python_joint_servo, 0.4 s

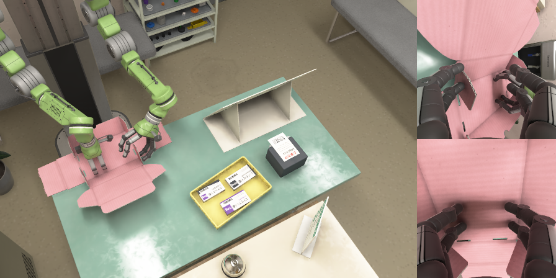R joints -22 -10 57 51 42 -122 65, 474 -38 867, 0 0 -100, 100 -2 0, 66, tips 18 -45 146, 18 37 146, -18 46 146, -18 -44 146. L joints 10 -17 70 41 78 -102 110, 555 100 947, 27 -69 -67, -13 -72 68, 73, tips 19 44 147, 18 -44 147, -18 -47 146, -18 45 147. Torso joints 776. Base. Camera 1343 -23 2266, -46 26 -85, 46 89 3
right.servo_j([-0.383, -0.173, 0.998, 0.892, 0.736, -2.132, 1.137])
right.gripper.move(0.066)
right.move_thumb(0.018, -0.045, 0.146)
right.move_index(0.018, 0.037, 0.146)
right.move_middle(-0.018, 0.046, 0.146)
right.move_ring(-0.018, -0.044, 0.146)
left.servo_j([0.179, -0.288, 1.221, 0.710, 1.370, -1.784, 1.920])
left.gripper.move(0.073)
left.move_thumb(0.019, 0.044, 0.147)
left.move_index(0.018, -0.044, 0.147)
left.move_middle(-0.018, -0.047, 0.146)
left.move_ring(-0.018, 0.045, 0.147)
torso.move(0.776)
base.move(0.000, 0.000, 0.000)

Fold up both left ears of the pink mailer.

right.servo_j([-0.378, -0.160, 0.969, 0.871, 0.736, -2.117, 1.118])
right.gripper.move(0.063)
right.move_thumb(0.018, -0.046, 0.146)
right.move_index(0.018, 0.035, 0.147)
right.move_middle(-0.018, 0.040, 0.147)
right.move_ring(-0.018, -0.034, 0.147)
left.servo_j([0.083, -0.235, 1.161, 0.686, 1.311, -1.666, 1.914])
left.move_thumb(0.019, 0.045, 0.147)
left.move_middle(-0.018, -0.042, 0.146)
torso.move(0.775)
